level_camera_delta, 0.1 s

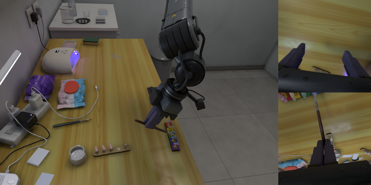R 64 432 390, -39 92 -4, 11 0 -99, 7. L 71 425 52, -12 99 -2, 16 0 -99, 94. Base. Camera 540, 4 63 78, 100 -7 0

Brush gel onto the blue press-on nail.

R494503499500500500501 L500500500 B500500500
